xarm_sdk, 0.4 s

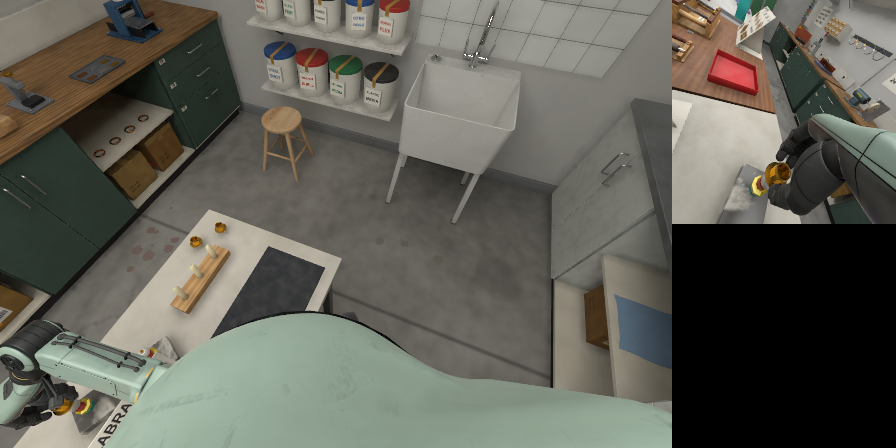R 349 576 146, 1 0 -100, -23 97 0, 36, tips 19 28 149, 31 84 150, 8 83 149, -13 48 80. Base. Camera 98 -23 953, 53 -18 -83, -32 -95 0
arm.set_servo_cartesian([349.2, 576.0, 146.0, -180.0, 0.5, -166.7])
arm.set_gripper_position(265)
arm.move_thumb(19.3, 28.4, 148.5)
arm.move_index(30.8, 83.7, 150.3)
arm.move_middle(8.0, 83.1, 149.3)
arm.move_ring(-13.2, 48.4, 79.7)
base.move(0.0, 0.0, 0.0)

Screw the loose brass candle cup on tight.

arm.set_servo_cartesian([349.0, 576.1, 146.8, -180.0, -0.2, -136.5])
arm.set_gripper_position(243)
arm.move_thumb(19.3, 30.4, 148.5)
arm.move_index(30.8, 79.7, 149.3)
arm.move_middle(8.0, 82.1, 149.3)
arm.move_ring(-13.2, 48.5, 79.3)
